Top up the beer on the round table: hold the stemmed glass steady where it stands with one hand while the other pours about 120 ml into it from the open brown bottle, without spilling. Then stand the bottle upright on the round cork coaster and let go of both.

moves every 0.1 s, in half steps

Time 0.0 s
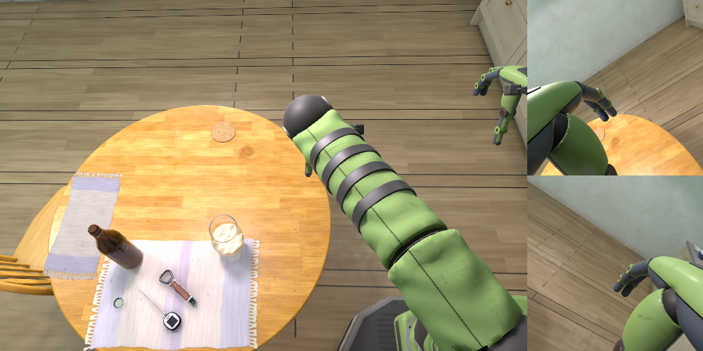C561 R615661376500600500503500600118t515472641i523610644m506610644e689594288 L514663360500600500497500400118t515527641i523390644m506390644e551595250

R504498497 L504498497
R504500497 L504500497
R504508497e500510500 L504508497e500510500
R502520496e500522500 L503518499e500522500
R501532498e500536500 L503532499e500536500
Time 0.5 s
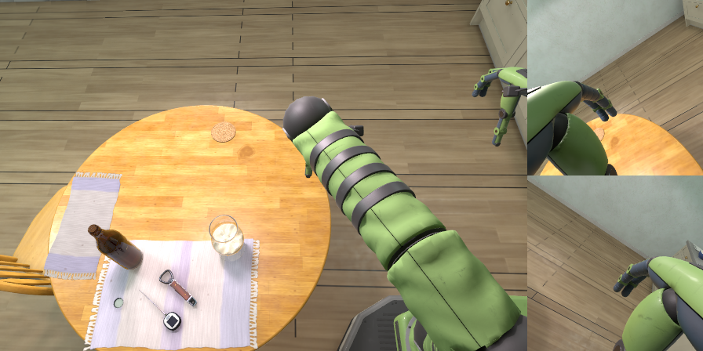C561 R615663376500600500503500600118t515472641i523610644m506610644e689595288 L514665360500600500497500400118t515527641i523390644m506390644e551596250

R501542498e500544500 L501542498e500544500
R503552499e500550500 L502552496e500550500
R504562497e500552500 L502562496e500552500
R504560497e500552500 L504558497e500552500
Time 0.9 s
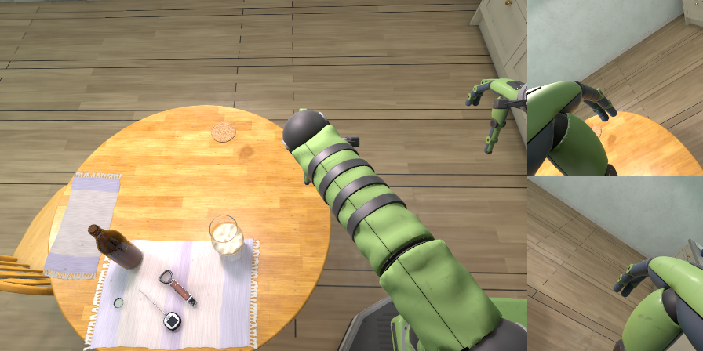C561 R615672376500600500503500600118t515472641i523610644m506610644e689604288 L514674360500600500497500400118t515527641i523390644m506390644e551604250

R504554497e500552500 L504552497e500552500
R504550497e500552500 L503548499e500552500
R504550497e500552500 L504548497e500552500
R502550496e500552500 L503550499e500552500
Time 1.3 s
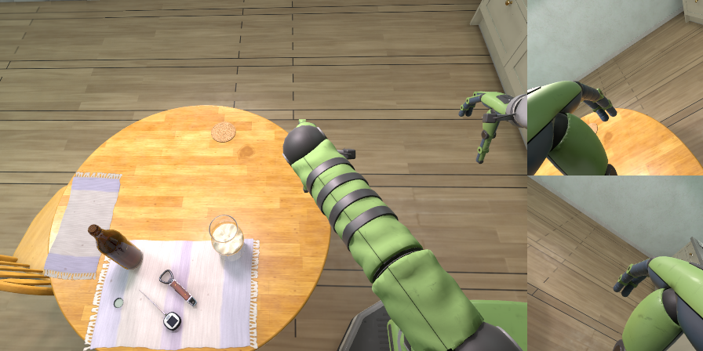C561 R615681376500600500503500600118t515472641i523610644m506610644e689613288 L514684360500600500497500400118t515527641i523390644m506390644e551613250

R501548498e500552500 L502548496e500552500
R501550498e500552500 L502550496e500552500
R503548499e500552500 L502548496e500552500
R504550497e500552500 L503550499e500552500
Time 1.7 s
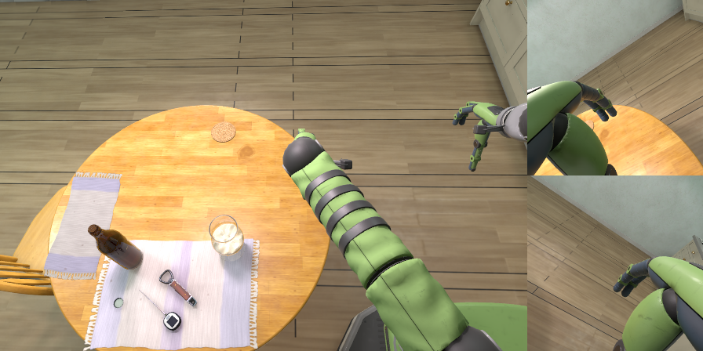C561 R615690376500600500503500600118t515472641i523610644m506610644e688622288 L514693360500600500497500400118t515527641i523390644m506390644e551622250

R504550497e500552500 L503550499e500552500
R502552496e500552500 L503550499e500552500
R501552498e500552500 L504550497e500552500
R501550498e500552500 L502548496e500552500
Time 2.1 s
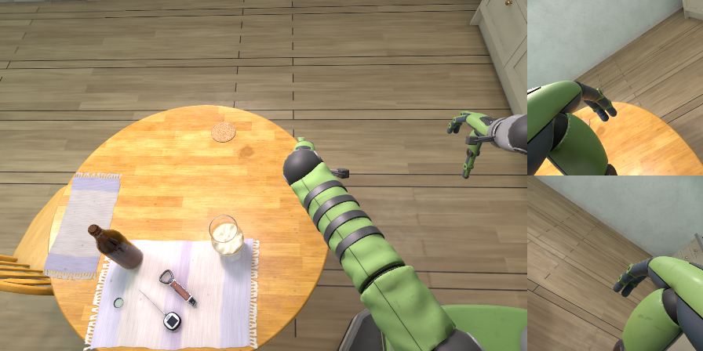C561 R615700376500600500503500600118t515472641i523610644m506610644e688631288 L514702360500600500497500400118t515527641i523390644m506390644e551632250

R503548499e500552500 L502546496e501552498
R504546497e501552498 L501546498e500552500
R504548497e501552498 L503548499e500552500
R504550497e500552500 L503550499e500552500
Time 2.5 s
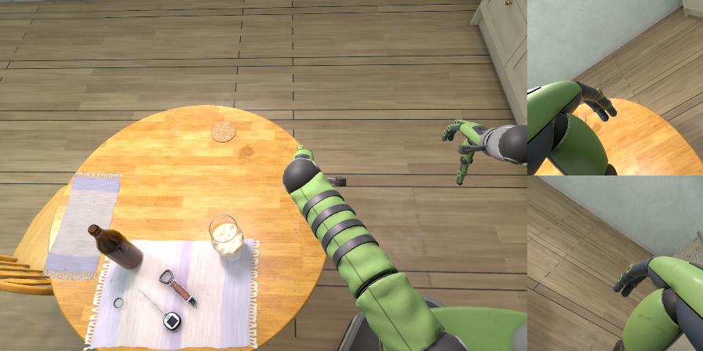C561 R615708376500600500503500600118t515472641i523610644m506610644e689640288 L514711360500600500497500400118t515527641i523390644m506390644e551641250

R503552499e500552500 L504550497e500552500
R501546498e500552500 L504546497e501552498
R501536498e503550499 L502536496e501550498
R502522496e503536499 L501522498e501536498
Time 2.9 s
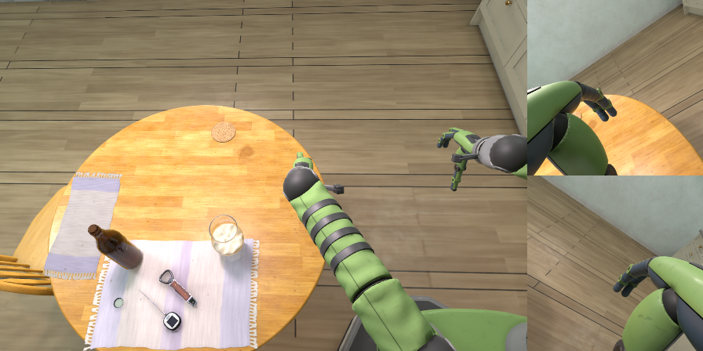C561 R615717376500600500503500600118t515472641i523610644m506610644e688649288 L514719360500600500497500400118t515527641i523390644m506390644e551650250

R504510497
L503502499
hold
hold
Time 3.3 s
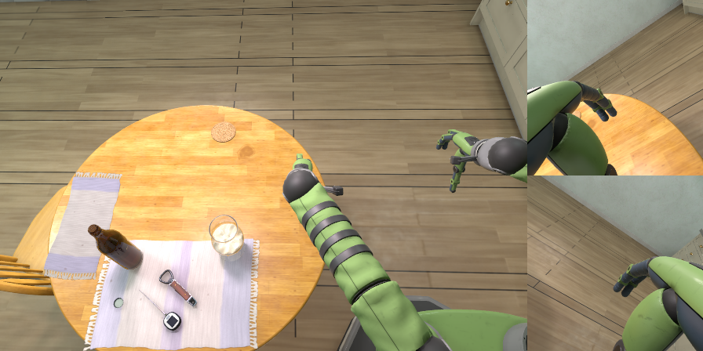C561 R615718376500600500503500600118t515472641i523610644m506610644e689651288 L514721360500600500497500400118t515527641i523390644m506390644e551652250

R495502497501500503500 L492498494
R487504495499498506500 L482498488
R472506489498498512500 L461498479
R459508487498498517500 L444498470
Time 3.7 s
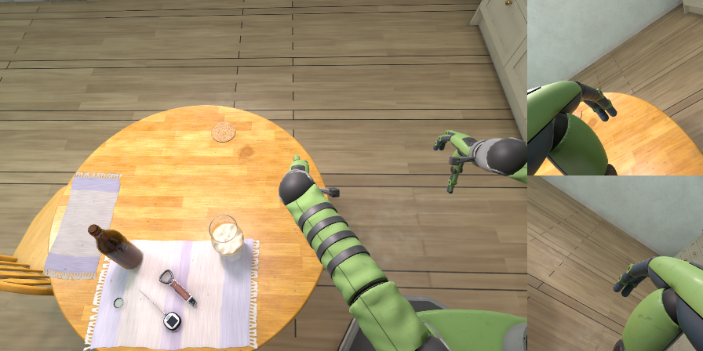C561 R613719376497600499502501600118t515472641i523610644m506610644e688651288 L511721359500600500497500400118t515527641i523390644m506390644e551652250

R441512482497496523500 L420498459
R427514479495494527500 L404496451
R417518476495494531500 L393498442
R412520473495494534500 L387498435
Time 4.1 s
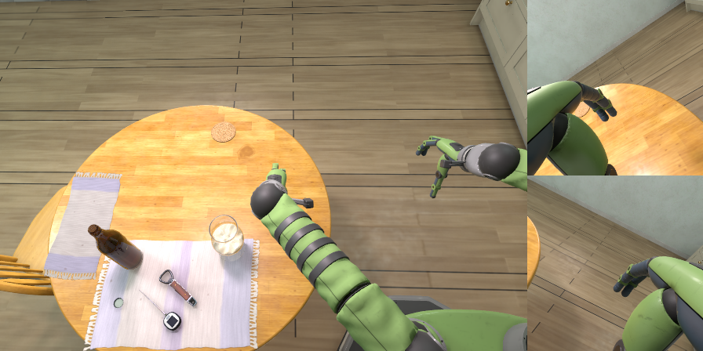C561 R600721373482598497499503600118t515472641i523610644m506610644e686652290 L495721352500600500497500400118t515527641i523390644m506390644e548653252

R410522472494494536500 L388500433503498499500
R410522472493494535500 L391500432505496496500
R413522476494494533500 L397502433509492491500
R416522475495494531500 L402504434513486489500
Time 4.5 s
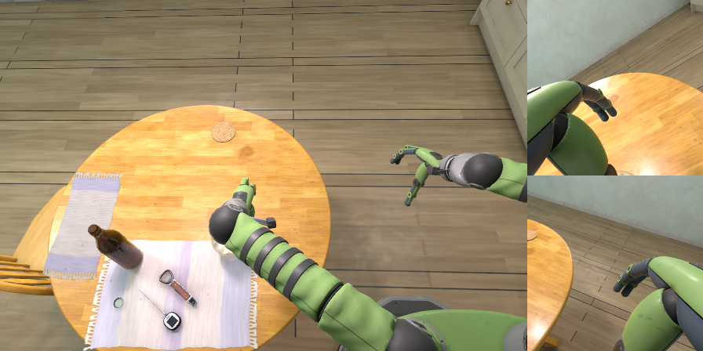C561 R583725369463593493494506600118t515472641i523610644m506610644e683653292 L475721341503600503499503400118t515527641i523390644m506390644e544654256

R421522478496496529500 L408504435517482484500
R424522477496496529500 L414506436520478479500
R425520478496496528500 L417508439524476477500
R427522479495494527500 L419510440525474475500
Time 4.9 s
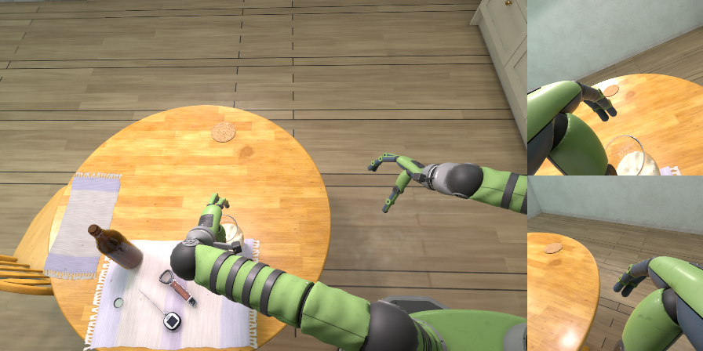C561 R568729365448585490491506599118t515472641i523610644m506610644e677655294 L460722331514598515512513402118t515527641i523390644m506390644e538656263

R427522479495494527500 L420510441528472474500
R429524480495496527500 L423512440528472474500
R427524479496496528500 L425516441528472474500
R427524479496496528500 L427518442526474473500
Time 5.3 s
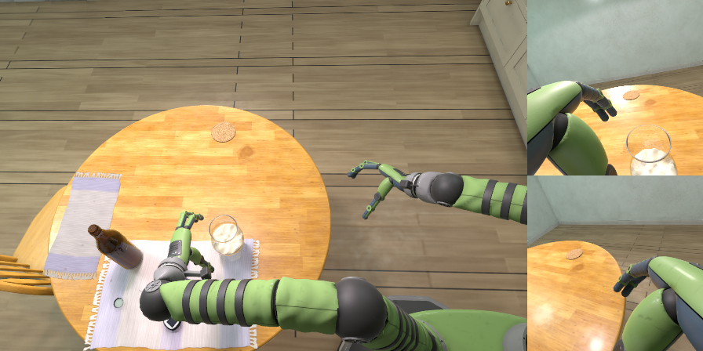C561 R554733362436575486487507599118t515472641i523610644m506610644e670657296 L446724323526591534532525408118t515527641i523390644m506390644e528661274

R429526480495496527500 L427520445526474473500
R429526480495496527500 L428522448526474473500
R429526480495496527500 L432524450528472474500
R430528478497496526500 L433526452528472474500
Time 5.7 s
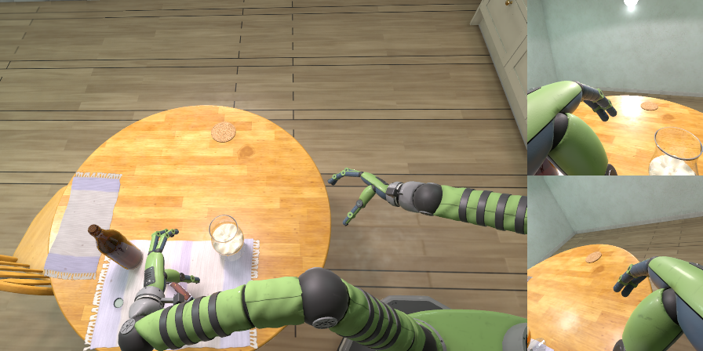C561 R540737359425564482483507598118t515472641i523610644m506610644e661661297 L433727315533579551550531419118t515527641i523390644m506390644e515671280

R431528481497496526500 L434526453528472474500
R432528479496496528500 L433528455526474473500
R433528482495496527500 L436530459526474473500
R433530480495496527500 L436532463528474474500
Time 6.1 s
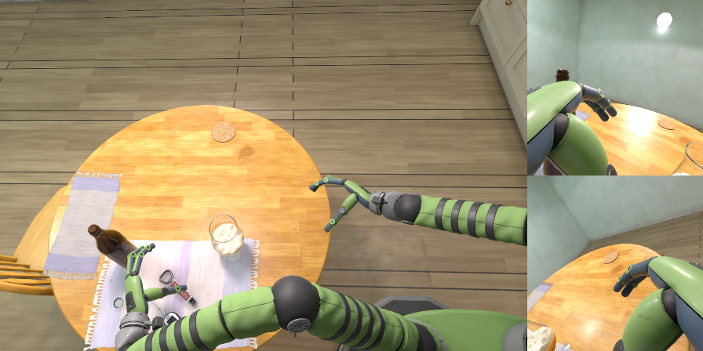C561 R527741356417551479479506598118t515472641i523610644m506610644e650667298 L421731308535564568567533434118t515527641i523390644m506390644e503683279

R433530480495494527500e435546506 L437532466528472474500
R433530480495494527500e434550505 L437534469528472474500
R435530481495496527500e436554509 L440536472528472474500
R437532482495496527500e440558511 L440538477528472474500
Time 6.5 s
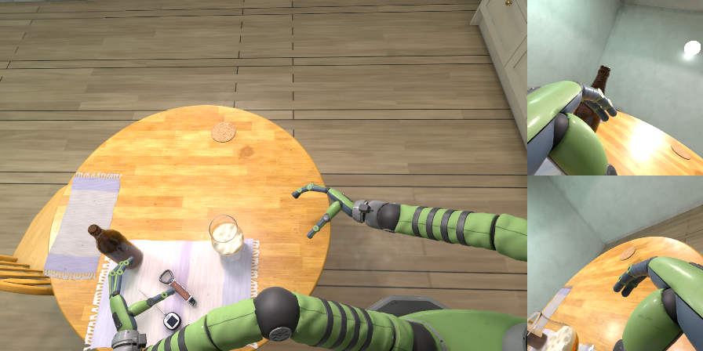C561 R514746353411537475475505597118t515472641i523610644m506610644e639675300 L409737304532546583582530451118t515527641i523390644m506390644e495693275

R439532483497496526500e441562513 L441540482528472474500
R439530483497496526500e442564514 L441542487528472474500
R441530482495496527500e444566515 L442542489528474474500
R443532483495496527500 L444544495528474474500
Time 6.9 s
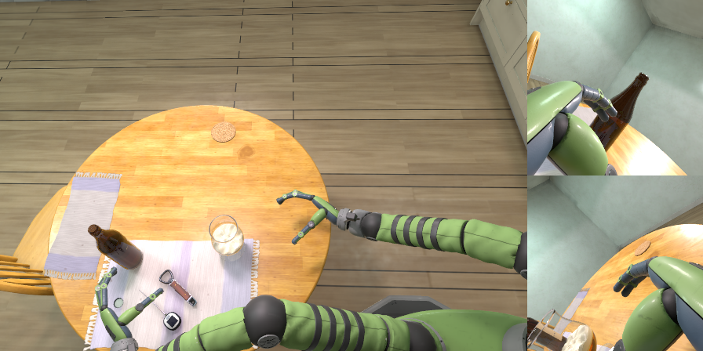C561 R503751350407522472472503596118t515472641i523610644m506610644e630685303 L398743303524527593593522470118t515527641i523390644m506390644e490702273

R445532484496496525500 L444548499526474473500
R445532484497496523500 L443550505525474475500
R445532484497498519500 L441552512524474477500
R448532483496498516500 L441552516520476479500
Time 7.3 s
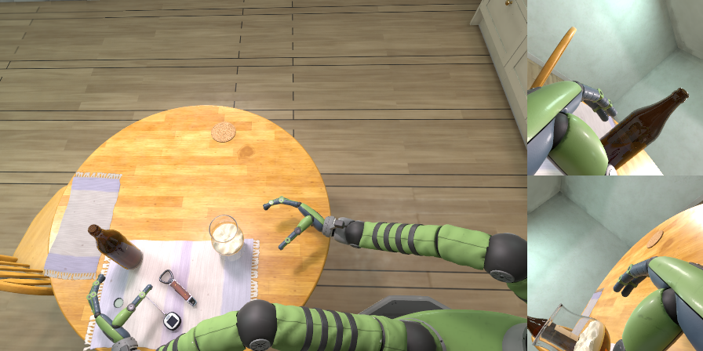C561 R493756348405509469469501595118t515472641i523610644m506610644e621698306 L387751304513510599599509486118t515528641i523390644m506390644e486710272

R452528483498498512500 L446550521517482484500
R460524485 L453544520513486489500
R469516490500500504500e473542490 L464534517508490493500
R480510491 L475522512505494496500
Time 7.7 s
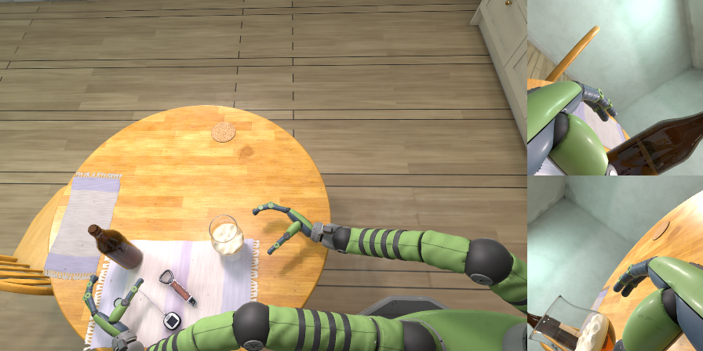C561 R485761345405503468468500595118t515472641i523610644m506610644e616707306 L377759308504501600600501496118t515527641i523390644m506390644e483719273

R489506494 L487510507
hold
hold
hold
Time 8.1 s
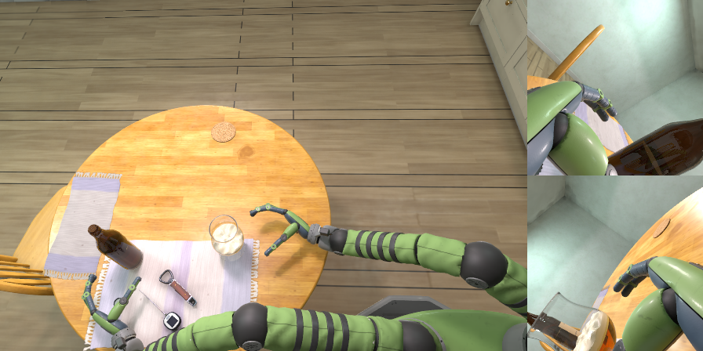C561 R483762345405503468468500595118t515472641i523610644m506610644e615709305 L375761309503500600600500497118t515527641i523390644m506390644e482722273

hold
hold
R503496499 L502496496
R504496497 L504494497
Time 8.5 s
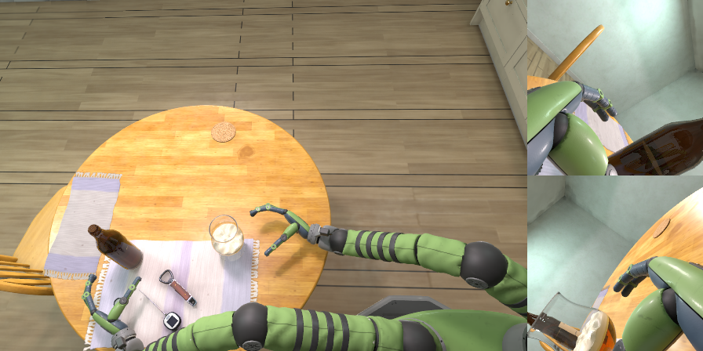C561 R483762345405503468468500595118t515472641i523610644m506610644e615709305 L375761309503500600600500497118t515528641i523390644m506390644e482722273

hold
hold
hold
R492500498 L500498509
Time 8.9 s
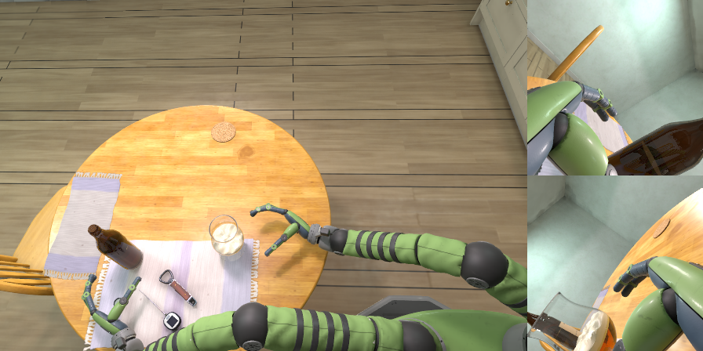C561 R483761345405503468468500595118t515472641i523610644m506610644e615709305 L376760309503500600600500497118t515527641i523390644m506390644e482721273

R480504496 L498498524t500498501i500502500m500502500
R458510493 L498500551t500496501
R439516490 L497502573t500498501
R423516483 L498500588501500498500t500496501i500505500m500505500
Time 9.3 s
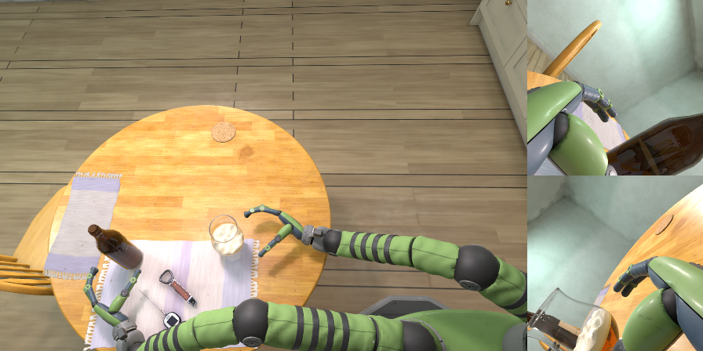C561 R478763344405503468468500595118t515472641i523610644m506610644e612715304 L375761314503500600600500497118t515525642i523392644m506391644e482721276

R417514478 L501500591t500494501i500508500m500508500
R419506470t500504502i500497501m500498500 L505496580t500493501i500505500m500505500e507500542
R427502467t500502501i500498500 L507498563t500494500i500505500m500505500
R442500469i500499500m500499500 L507496542t500496500i500505500m500505500
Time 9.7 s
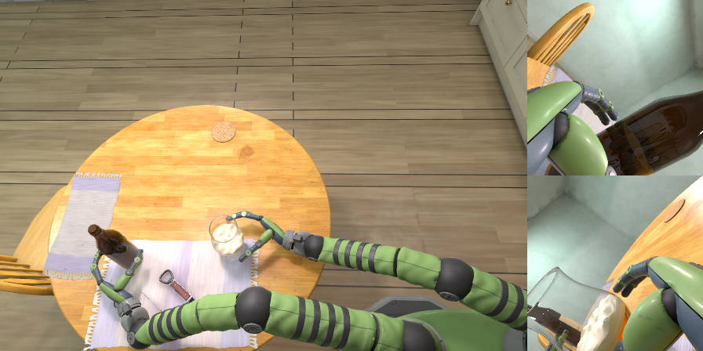C561 R462765340405503468468500595118t515475642i523608644m506609644e605732301 L376761330503500600600500497104t515517643i523398644m506398644e484721283

R456498472t500506502i500495500m500496500 L506498526t500498501i500503500m500502500
R473498479t500502501i500497500 L505496512t500499500i500502500m500502500
R485498485t500505502i500498500m500499500 Lt500498500i500501500
R496498491t500498500m500499500 Lt500493501i500505500m500503500
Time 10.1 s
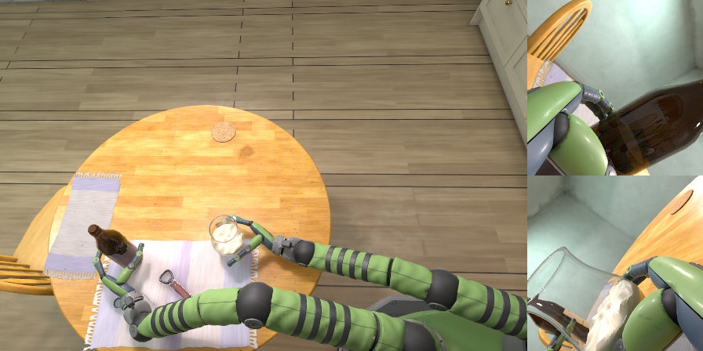C561 R455766337405503468468500595113t515478643i523605644m506606644e603744298 L376761334503500600600500497098t516515643i523402644m506402644e484720285

Lt499500500i500501500m500502500
Lm500501500
Rt500501500i500498500m500497500 Lt500503500i500503500m500503500
Rt500505500i500496500m500495500 Lt500500501i500505500m500505500
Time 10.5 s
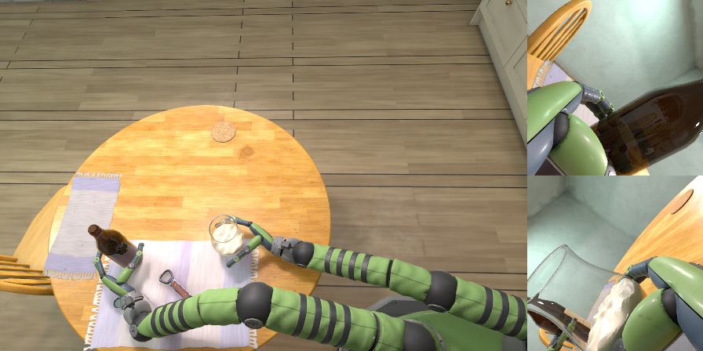C561 R455766336405503468468500595114t515477643i523605644m506605644e603745297 L376761334503500600600500497096t515514644i523404644m506403644e484720285

Rt500505500m500495500 Lt500496499m500505500
Rt500505500i500501500m500495500 Lt500492499i500505500m500505500
Rt500504502m500495500 Li500505500m500505500
Rt500504502m500495500 Li500505500m500505500
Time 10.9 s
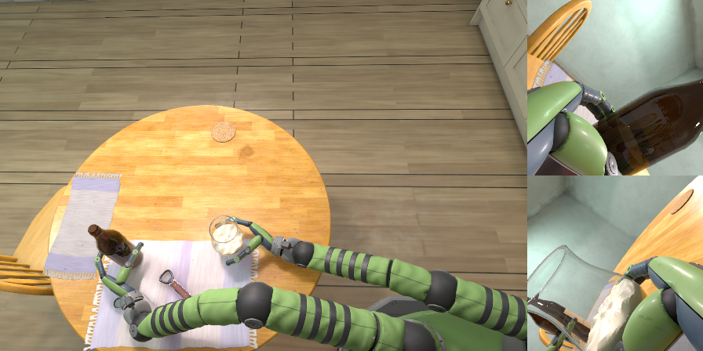C561 R455765336405503468468500595104t515483643i523604644m506599644e603745297 L376761334503500600600500497087t515512646i523410644m506409644e484720285

Rt500503501m501500500 Li500505500m500505500
Rt499501501m500501500 Lt500501500i500501500m501500500
Rt500499498 Lt500496502i500503500m500501500
Rt500499498 Lt501491503i500506499m500502499
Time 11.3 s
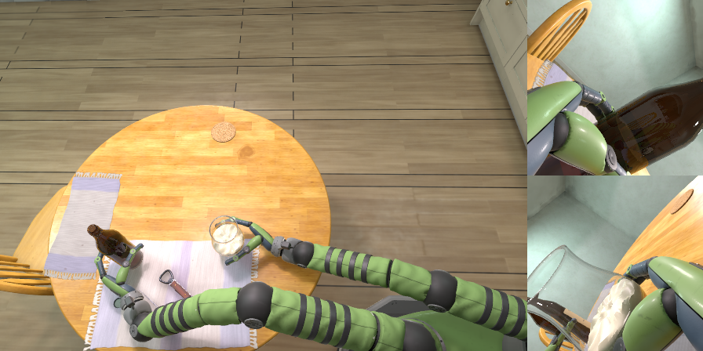C561 R455766336405503468468500595102t515485645i523605644m506599644e603745297 L376761334503500600600500497085t515512643i523413644m506412644e484720285

Rt500500501 Lt501487503i500508499m500504499
Rt500504500
Rt500506499 Lt500490503m500505500
Li499508500
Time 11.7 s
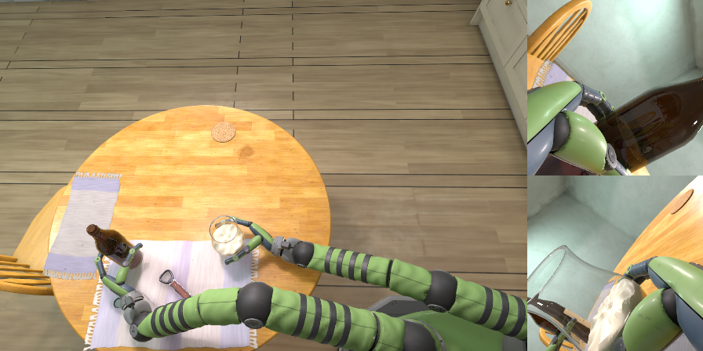C561 R455766336405503468468500595098t515489645i523605644m506599644e603745297 L376761334503500600600500497082t515509644i523413644m506412644e484720285

hold
hold
hold
hold
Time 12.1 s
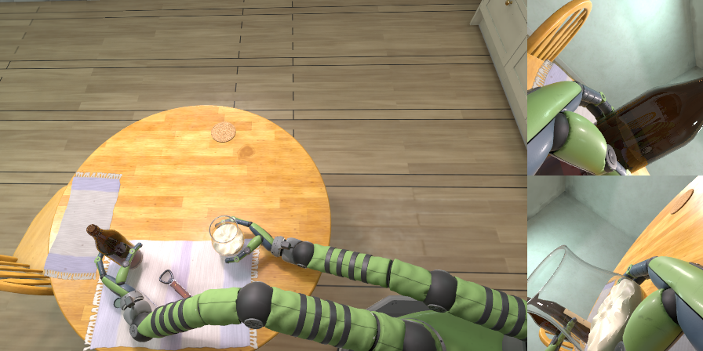C561 R455766336405503468468500595096t515491643i523605644m506599644e603745297 L376761334503500600600500497080t515508645i523413644m506413644e484720285

hold
Rt500499504i500498500m500499500
Rt500495503m500498500
Rt500499500i500496500m500495500
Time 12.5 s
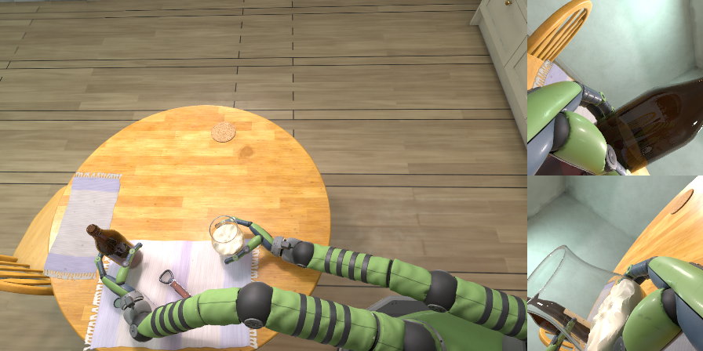C561 R455766336405503468468500595098t515488646i523604644m506599644e603745297 L376761334503500600600500497080t515508645i523413644m506413644e484720285

Rt500502498i500496500m500499500
Rt500491497i500496500
Ri500495500m500502500
Rt500498499i500498500m500498500
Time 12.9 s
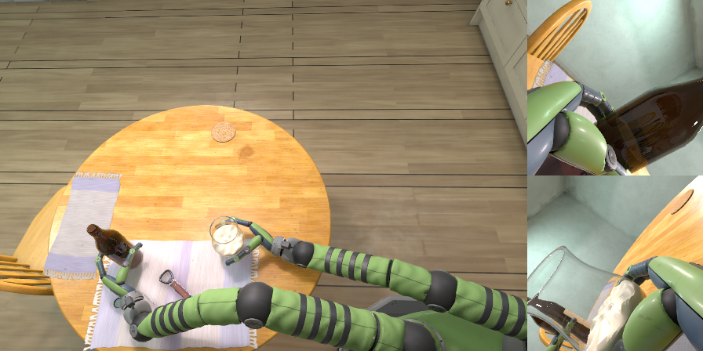C561 R455765336405503468468500595103t515480643i523600644m506598644e603745297 L376761334503500600600500497080t515508645i523413644m506413644e484720285

Rt500510501i500496500m500496500
Rt500515502i500493501m500494500
Rt500511502
Rt500508501i499493501m500496500 Lt500493501
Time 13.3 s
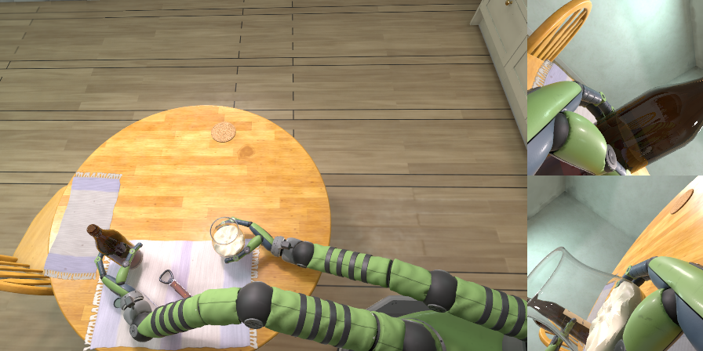C561 R455766336405503468468500595088t515492645i523597644m506593644e603745297 L376761334503500600600500497080t515508645i523413644m506413644e484720285

hold
Rt501509500i499492500m500495500
Rm500492499
R505494498m500489499
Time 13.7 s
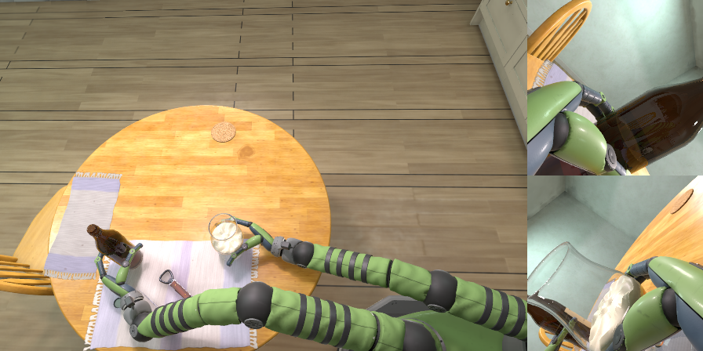C561 R455766336405503468468500595105t515483643i523606643m506600644e603745297 L376761334503500600600500497082t515510643i523413644m506413644e484720285

hold
Rt501507499i499488500m500493499
Ri500491500
Ri500492500
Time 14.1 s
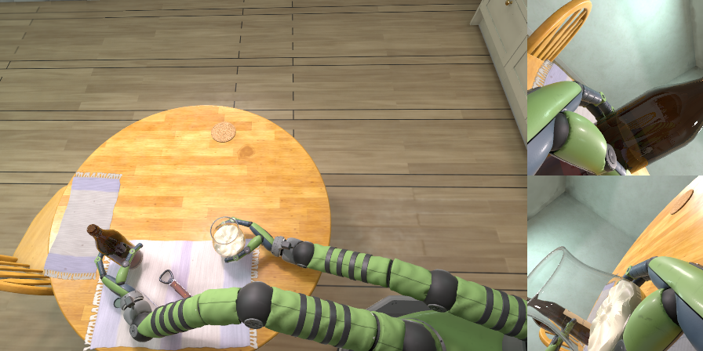C561 R455765336405503468468500595089t514490646i523596644m505593643e603744297 L376761334503500600600500497082t515510643i523413644m506413644e484720285

Ri500493500m501497500
Rm501493500 L503492499499500502500t500482505i499513499m500507499
L505486498t500471506i499520497m500510498
Rm500488499 L511474497498500504500t500471506i499521497m500511498
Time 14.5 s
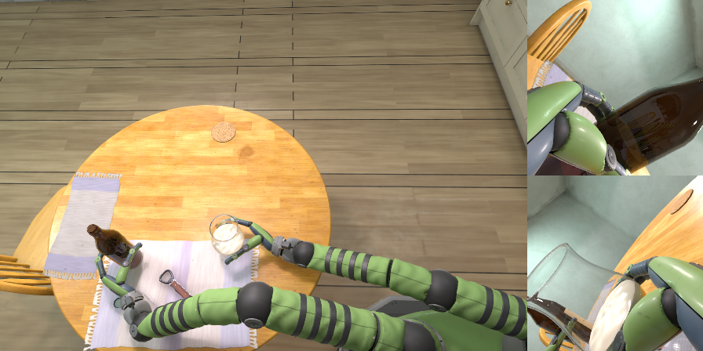C561 R455766336405503468468500595091t515492646i523599644m506596644e603744297 L376761334503500600600500497078t514506645i523414644m506413644e484719285

L516460495495498509500t501474504m500512498
Rt501505502 L522444493491498516500t503476503i499522496
L528432490488498523500t505477503m500513497
Rm501497500 L534430487484498530500
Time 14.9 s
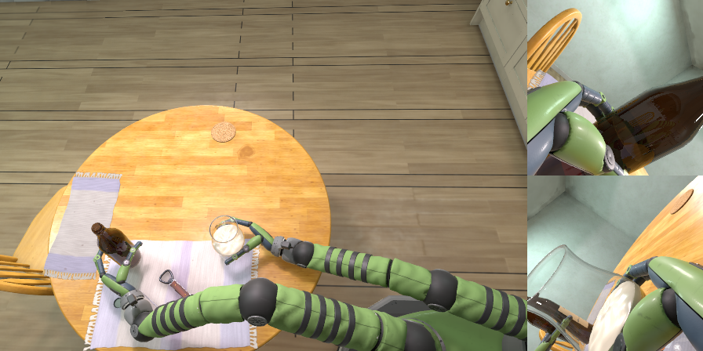C561 R455766336405503468468500595100t514484645i523602643m505597644e603744297 L379754333501505600600507499077t511505646i523414644m506413644e487711285

L540432485481498535500
L543440483477498538500
L544448481476498540500
L547456480477498542500t505476503
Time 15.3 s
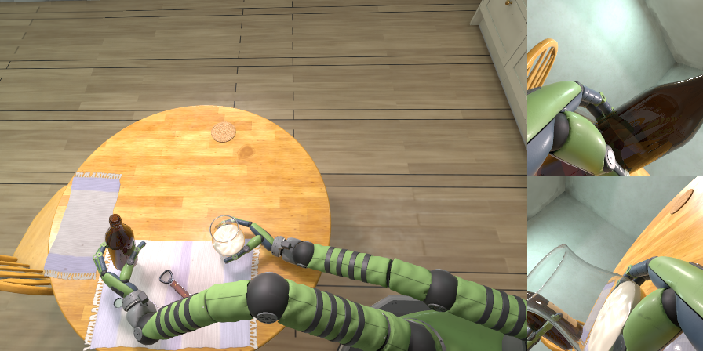C561 R455766336405503468468500595089t514492646i523598644m506594644e603744297 L386745330497516599596528498076t513505646i523414644m506413644e493699285

R504496497 L550464479477498542500
Rt501507502i499491500m500495499 L553470478477500542500
L555474477476498541500
Ri499487501m500492500 L555480477477498542500
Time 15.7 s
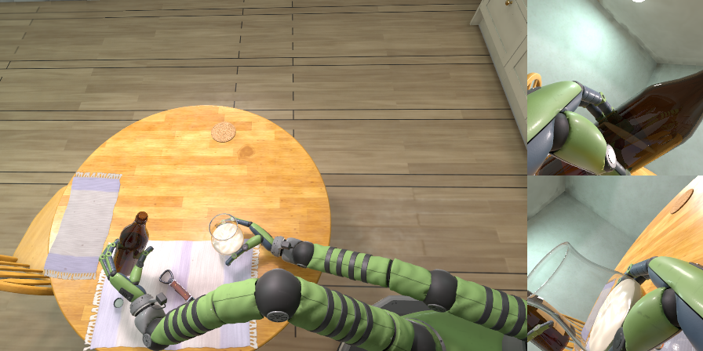C561 R455766336405503468468500595102t514484644i523603643m505598644e603745297 L393742327491526596587549495078t514507645i523414644m506414644e498691285

Rm501491500 L557484478477498542500m500511498
L557490478478500541500
L558492481478500541500
Ri500489500m501493499 L557496483478500541500
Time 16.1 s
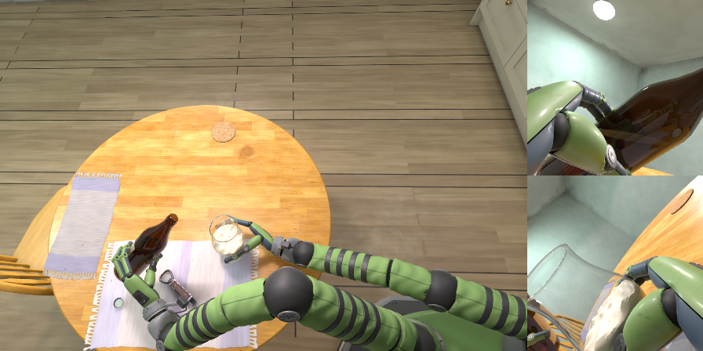C561 R455766336405503468468500595090t514492647i523600644m506595644e603745297 L403741323480536591570570488078t515507645i523414644m506414644e503684284

L556500485478500541500e517484507
L552502487479500539500
Rm500494499 L547504489481500535500
Ri499488501m500493500 L540502492484500530500
